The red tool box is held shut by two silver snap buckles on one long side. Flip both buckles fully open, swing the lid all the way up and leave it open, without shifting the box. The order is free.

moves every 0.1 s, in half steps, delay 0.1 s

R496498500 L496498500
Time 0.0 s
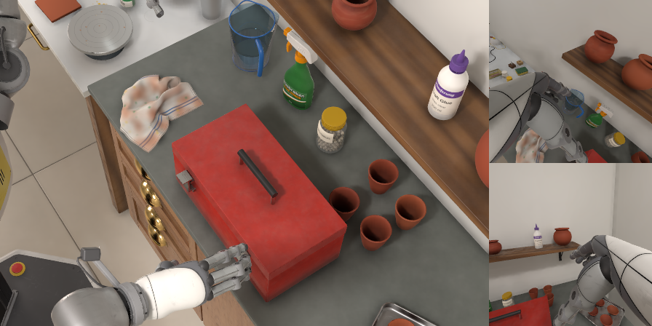C558 R486786386533567567592462492104t509490633i525612635m507613635r489613631e396814305 L461795539571567478492477403104t509510633i525388635m507387635r489387631e372774590

R493508515496496496500t500501500r500498500
R489522537491488491500t500506502i500497501m500498500r500495500
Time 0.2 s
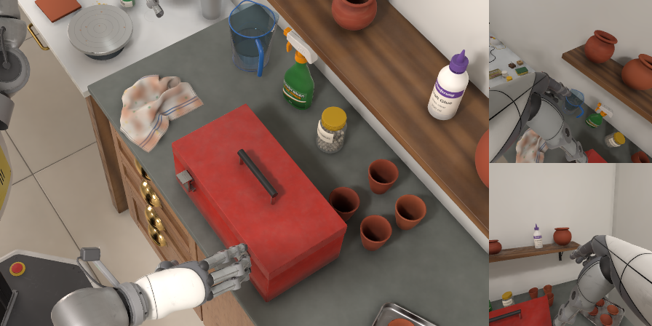C558 R486786386533567566592462493104t509490633i525612635m507613635r489613631e395813305 L460795538571567478492477403104t509510633i525388635m507387635r489387631e372774590

R485538559487482485500t500502500i500499500r500499500
R482548576482478481500t501503500i500496500m500495500r500497500
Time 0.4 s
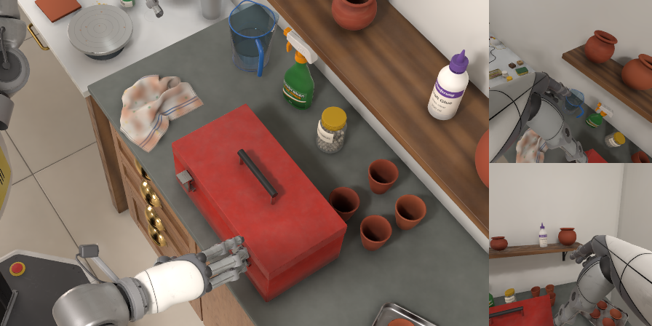C558 R485790391533568565590457499102t509493634i525611635m507612635r489610631e397815305 L460795538571567478492477403104t509510633i525388635m507387635r489387631e372774590

R481554584480476482500t501504500i500498500m500495500r500495500
R479556588480474482500i500500499m500495500r500495500 L498500500
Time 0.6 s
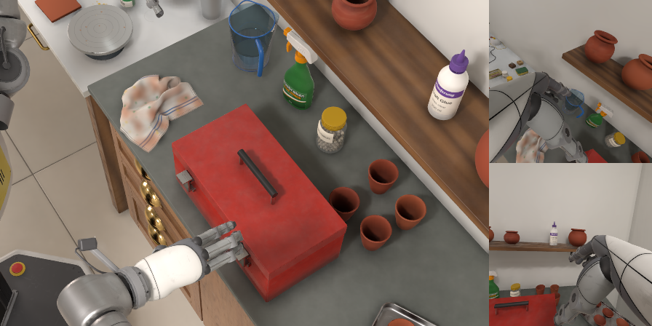C558 R483795400532571563587451510096t509495634i525605637m507609635r489609631e399818306 L460795539571567478492477403104t509510633i525388635m507387635r489387631e372774590

R480556592480476482500t501505500i500500498m500495500r500495500
R482556592481478484500t500503500i500503499m500499500r500498500
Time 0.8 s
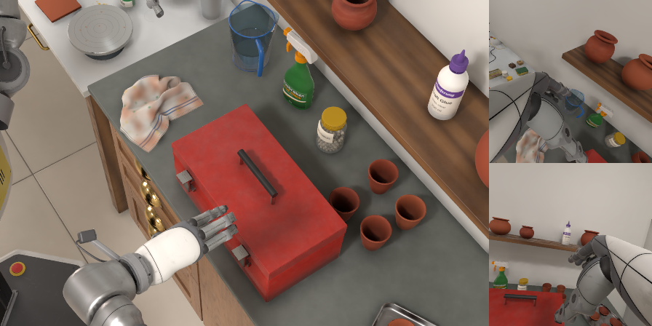C558 R481802409531573561582447522091t510498634i524603637m506606635r489605631e403821309 L461795539571567478492477403104t509510633i525388635m507387635r489387631e373774590

R482554592481478486500t500513501i500499500m500497500r500498500
R484554590481478488500t500501500i500503499m500498500r500498500
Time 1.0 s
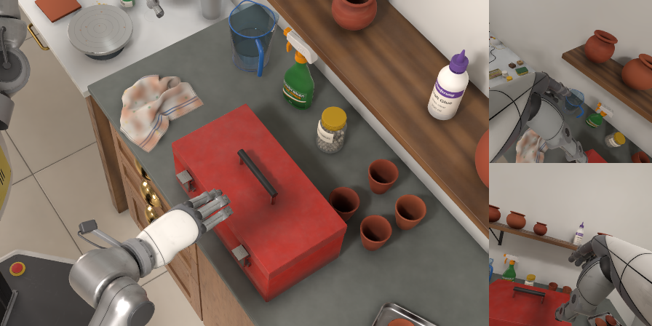C558 R480808419531576557576444533088t510500634i524605636m506604635r489603631e408824312 L461795539571567478492477403104t509510633i525388635m507387635r489387631e373774590

R486556590483480487500t500502500i500498499m500495500r500495500
R486556592485482489500t500498499i500496499m500495500
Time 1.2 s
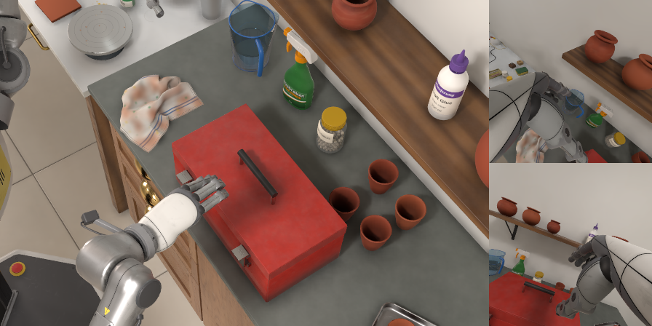C558 R478815429530578554570443543083t511505635i524605636m506602635r489602631e414825317 L461795539571567478492477403104t509510633i525388635m507387635r489387631e373774590

R486556590485484491500i501500500m500499500r500498500
R486556590485486491500t500510500i500497501m500497500r500499500
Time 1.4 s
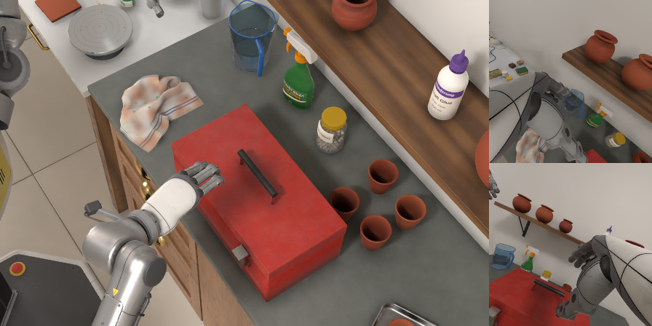C558 R477821439530580552565443550080t511504634i524602636m506599635r489599631e420827322 L461795539571567478492477403104t509510633i525388635m507387635r489387631e373774590

R483556588487488491500t500500499i500499500m500499500
R483558588489488493500t500498500i500498499
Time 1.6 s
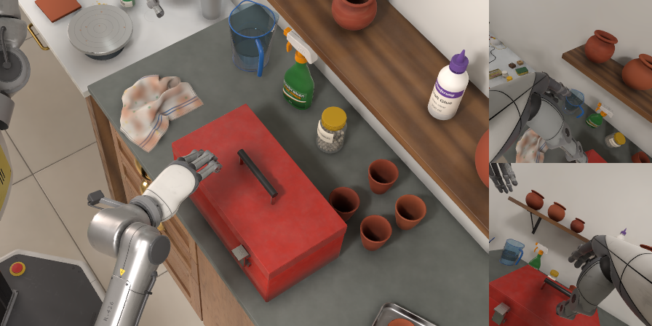C558 R476828449530582549561444557075t512508634i525602636m506598635r489599631e426829328 L461795539571567478492477403104t509510633i525388635m507387635r489387631e373774590

R479560586492488495500i500499499
R477562582494488495500i500497499
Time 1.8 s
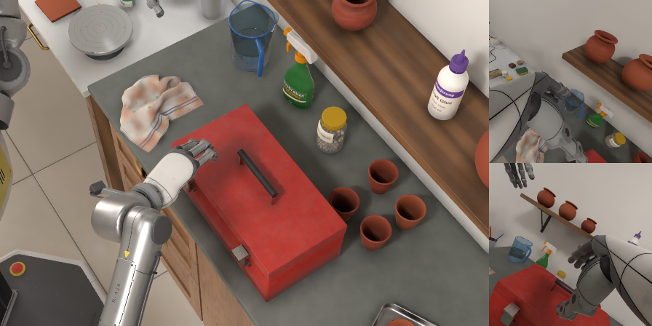C558 R474834459529583547556445562078t511505634i525601636m506598635r489598631e431831335 L461795539571567478492477403104t509510633i525388635m507387635r489387631e373774590

R472562573497486494500i500497500
R465562561501486492500
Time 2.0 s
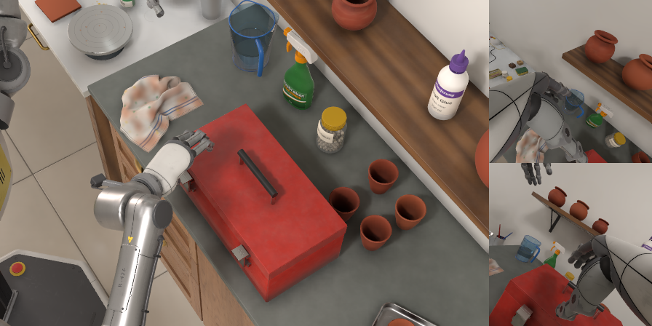C558 R472841468529584547552446566078t511504634i525598635m506598635r489598631e435835342 L461795539571567478492477403104t509510633i525388635m507387635r489387631e373774590

R462556543505486492500e498562526
R460548529505486492500e491558513
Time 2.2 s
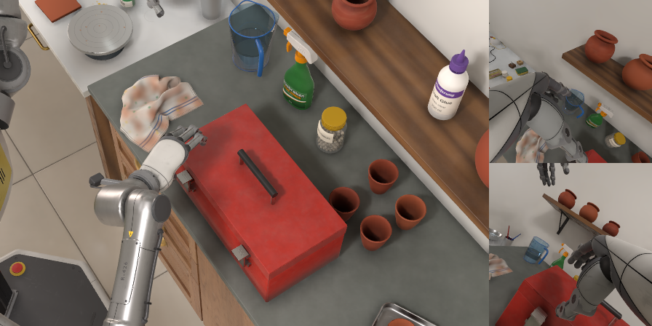C558 R468848474529582549547443568078t511504634i525598635m506598635r489598631e436840347 L461795539571567478492476403104t509510633i525388635m507387635r489387631e373774590

R471532514505488494500
R486512505
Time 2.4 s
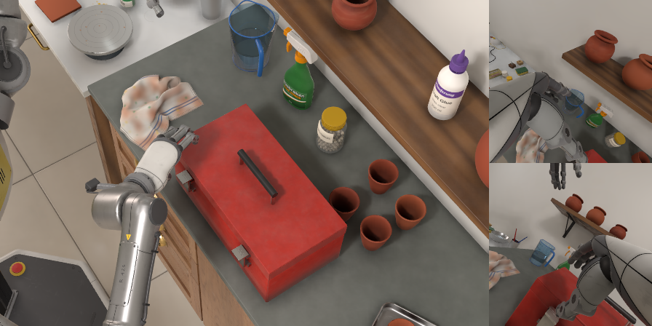C558 R464853477529581552542441569078t511504634i525597635m506598635r489598631e435846349 L461795539571567478492476403104t509510633i525388635m507387635r489387631e373774590

hold
hold
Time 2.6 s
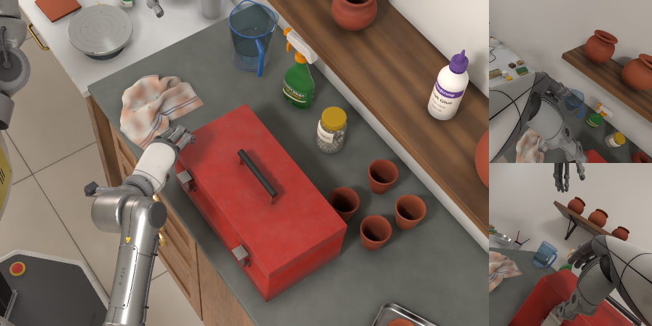C558 R463854477528580553540440569078t511504634i525597635m506598635r489598631e435848349 L461795539571567478492476403104t509510633i525388635m507387635r489387631e373774590

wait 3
R496496496
hold
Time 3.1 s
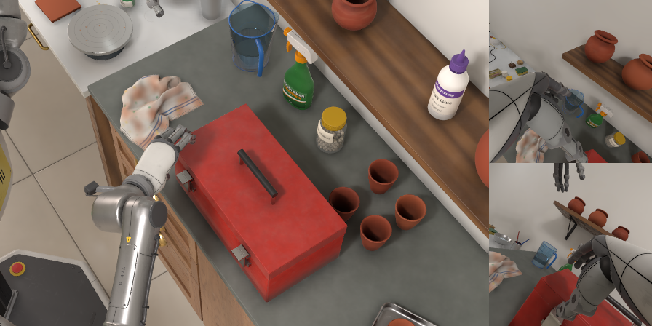C558 R464854477528580553540440569078t511504634i525597635m506598635r489598631e435848349 L461795539571567478492476403104t509510633i525388635m507387635r489387631e373774590

R496498496
hold
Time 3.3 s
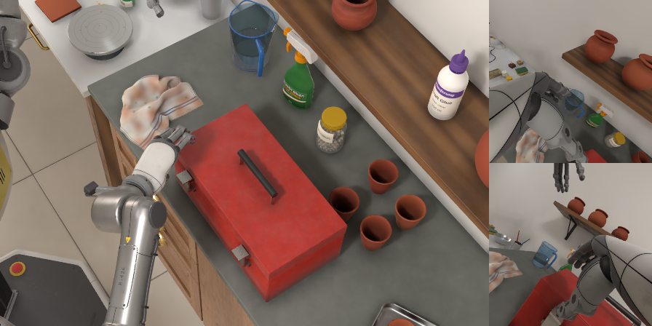C558 R463853477528580553540440569078t511504634i525597635m506598635r489598631e435848348 L461795539571567478492476403104t509510633i525388635m507387635r489387631e373774590

hold
R525514516502500498500
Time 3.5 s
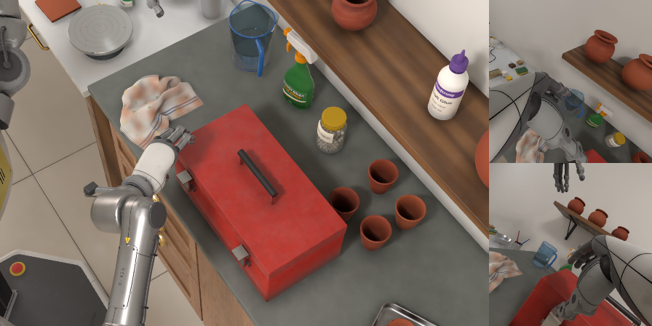C558 R463854477528580553540440569078t511504634i525597635m506598635r489598631e434848348 L461795539571567478492476403104t509510633i525388635m507387635r489387631e373774590

R551530532504500498500
R543532528504500498500
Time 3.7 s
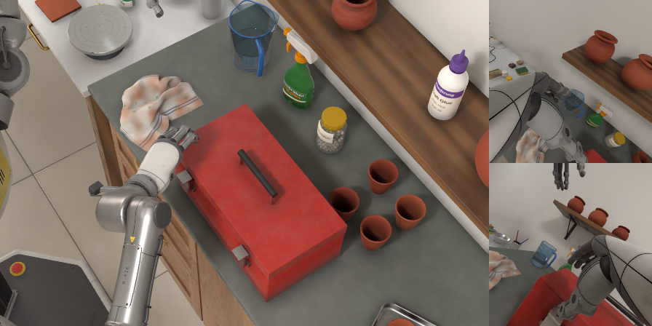C558 R467856480529579554540439569078t511504634i525597635m506598635r489598631e435849350 L460795539571567478492477403104t509510633i525388635m507387635r489387631e373774590

R521526514504500498500 L498498500
R504520500506500496500
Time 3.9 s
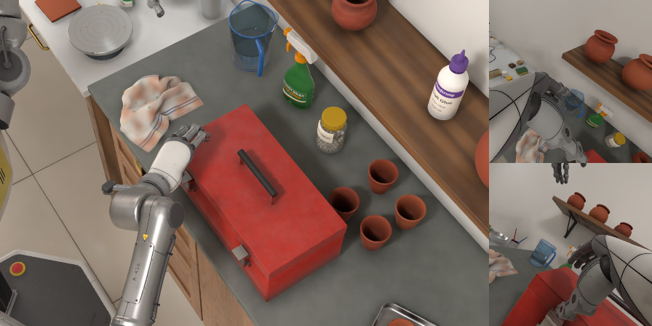C558 R472860483529578555539438568078t511504634i525597635m506598635r489598631e436851353 L461795539571567478492476403104t509510633i525388635m507387635r489387631e373774590

R493514493506500496500
R483516485506502497500
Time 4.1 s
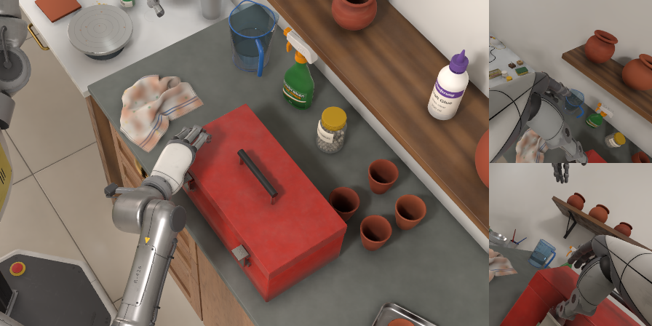C558 R472861482530577556538436567075t511507634i525597635m506598635r489598631e435852353 L461795539571567478492476403104t509510633i525388635m507387635r489387631e373774590

R479522484508502495500
R476528482511500493500t499496500
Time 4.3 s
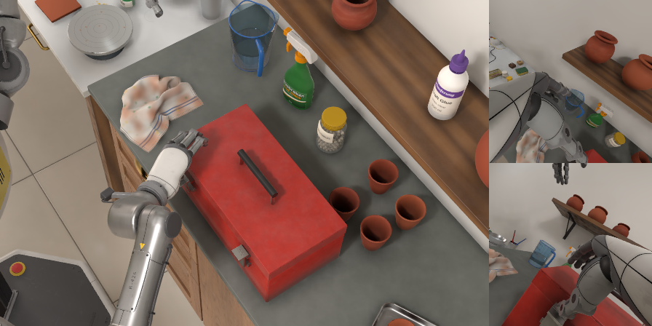C558 R469862481531576557538435565075t511507634i525597635m506598635r489598631e433855351 L460795539571567478492477403104t509510633i525388635m507387635r489387631e373774590

R478532482513500493500
R485524485512500495500t499495500
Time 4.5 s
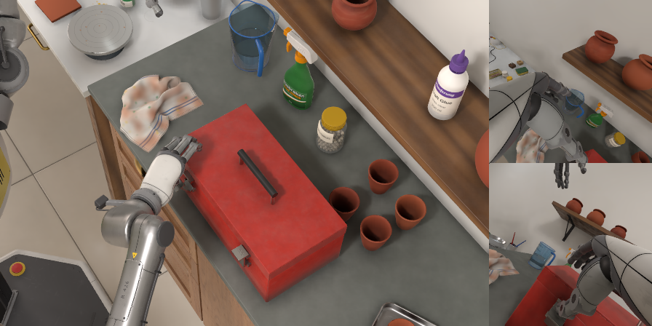C558 R466865478533572561537431562077t511505634i525597635m506598635r489598631e427863348 L460795539571567478492476403104t509510633i525388635m507387635r489387631e373774590

R493508491510500495500
R496486494509498493500
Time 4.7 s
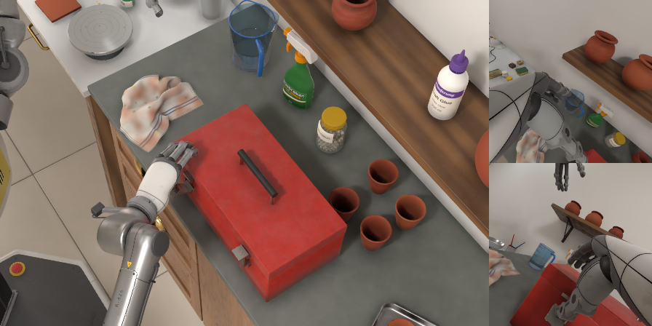C558 R465866477534570563536428560080t511502634i525597635m506598635r489598631e425866347 L461795539571567478492476403104t509510633i525388635m507387635r489387631e373774590

R500470496509500493500t500501500
R508470503509500493500t500502500
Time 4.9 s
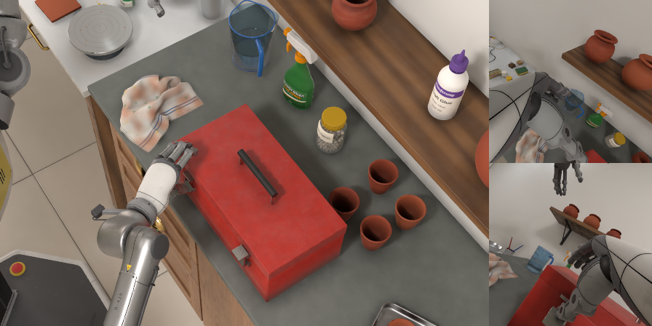C558 R466863477536567565534426557080t511502634i525597635m506598635r489598631e424867346 L461795539571567478492476403104t509510633i525388635m507387635r489387631e373774590

R517480513510500495500t500502500
R519494512510500495500t500502500
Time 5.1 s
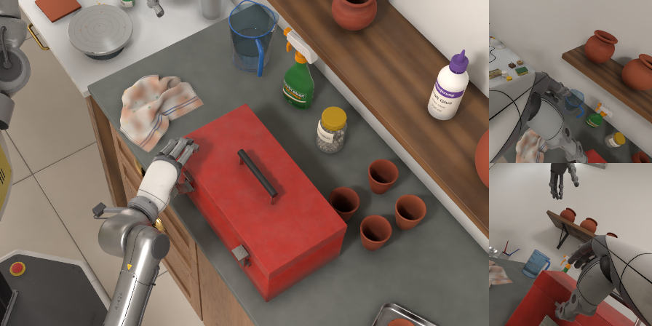C558 R467861478537564567533424556079t511503634i525597635m506598635r489598631e425867347 L461795539571567478492476403104t509510633i525388635m507387635r489387631e373774590

R515508507510500495500
R506522499512500495500
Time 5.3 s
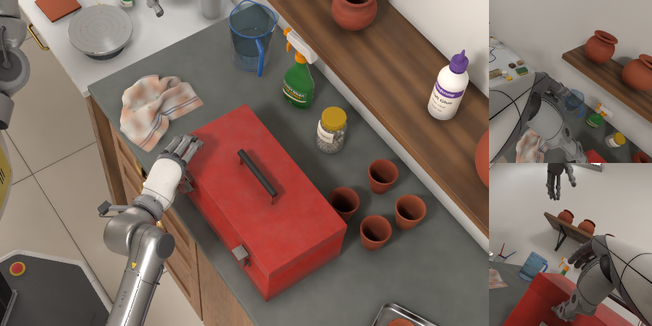C558 R469861480538562569532421553078t511504634i525597635m506598635r489598631e425867348 L461795539571567478492476403104t509510633i525388635m507387635r489387631e373774590

R496528494511500493500
R491532491511500493500
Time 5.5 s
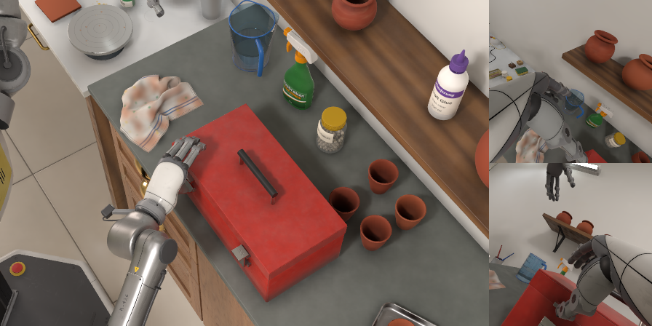C558 R470864480539558572530419550078t511504634i525597635m506598635r489598631e423870348 L461795539571567478492476403104t509510633i525388635m507387635r489387631e373774590

R491534491510500495500
R491530493506500497500
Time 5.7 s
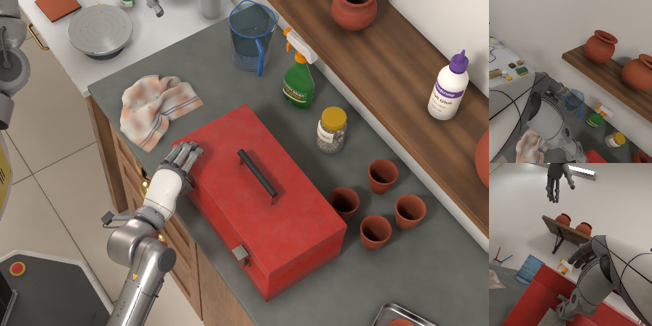C558 R469868479540553574528416546077t511504634i525597635m506598635r489598631e418877348 L460795539571567478492476403104t509510633i525388635m507387635r489387631e373774590

R494524497504500498500
R496514498
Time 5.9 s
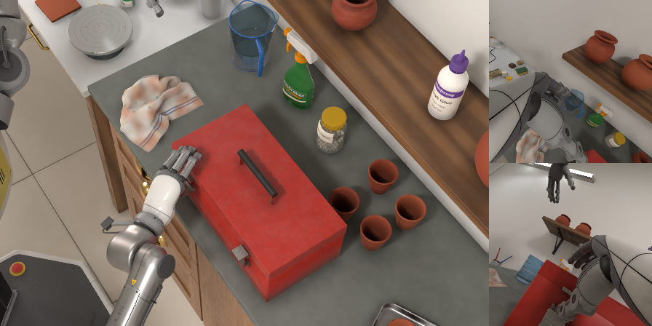C558 R469870478540552575527415545077t511504634i525597635m506598635r489598631e417878347 L461795539571567478492476403104t509510633i525388635m507387635r489387631e373774590

R498504498
hold
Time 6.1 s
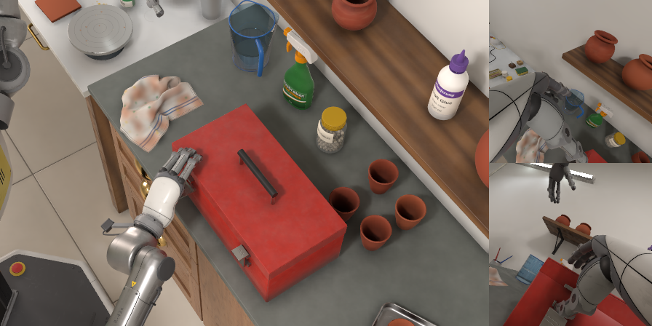C558 R468871478541552575527415544075t511507634i525597635m506598635r489598631e416879347 L461795539571567478492476403104t509510633i525388635m507387635r489387631e373774590

Rt499496499
R498498498
R498480498498500500500t499495499
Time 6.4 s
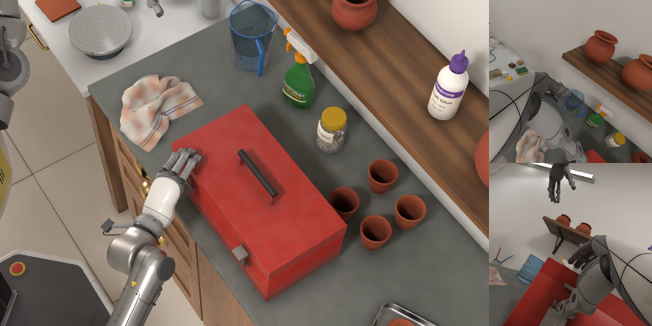C558 R468871478541552575527415545075t511507634i525597635m506598635r489598631e416879347 L461795539571567478492476403104t509510633i525388635m507387635r489387631e373774590

R497460494494502503500t499494499
R500442478493506507500t500498500
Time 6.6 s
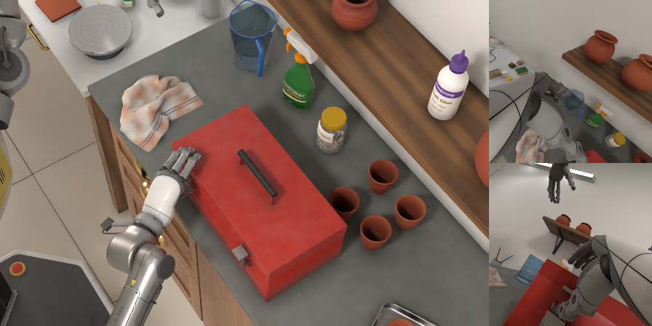C558 R469868478541554574528416546079t511503633i525597635m506598635r489598631e418876347 L461795539571567478492476403104t509510633i525388635m507387635r489387631e373774590

R506434457491508507500t500501500
R523436438489512507500
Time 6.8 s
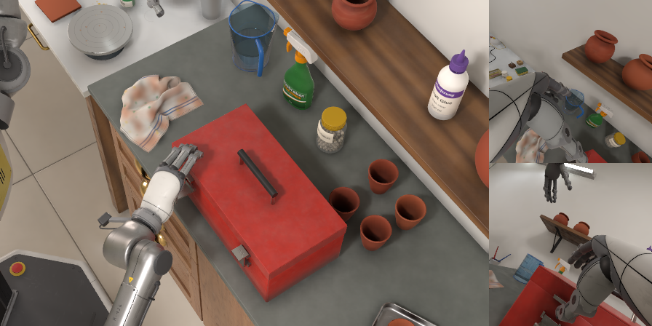C558 R469863475541557572531418548080t511502633i525597635m506598635r489598631e418875346 L461795539571567478492476403104t509510633i525388635m507387635r489387631e373774590

R542446424487514509500
R553460419487514511500e509416445
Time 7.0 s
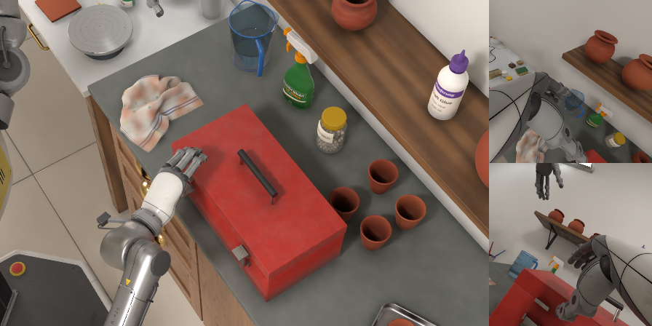C558 R474856466543563565537422550078t511504633i525597635m506598635r489598631e421864338 L460795539571567478492476403104t509510633i525388635m507387635r489387631e373774590

R561472419487514509500e503416446
R565484420487514509500e502410452
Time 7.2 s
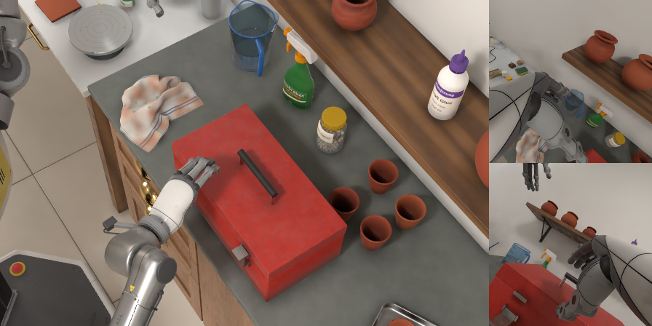C558 R479853459543566561542425552078t511504633i525597635m506598635r489598631e421859335 L461795539571567478492476403104t509510633i525388635m507387635r489387631e373774590

R570492422487514509500e504392455
R572502424487514509500e503394464
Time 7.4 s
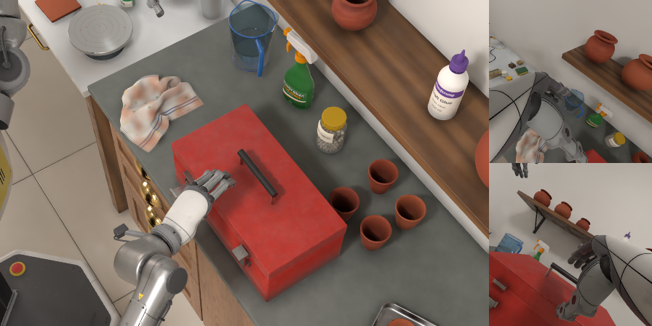C558 R487852450544571556547429553078t511504633i525597635m506598635r489598631e421850330 L461795539571567478492476403104t509510633i525388635m507387635r489387631e372774590

R570512428489512509500e504400478
R560520445489510507500e507420491
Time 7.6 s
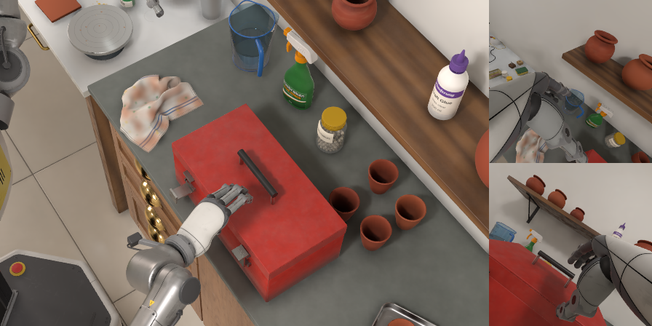C558 R495853442544575550552434554078t511504633i525597635m506598635r489598631e422838326 L461795539571567478492476403104t509510633i525388635m507387635r489387631e372774590

R547524462490510505500e510450503
R529526484496506502500e509490507
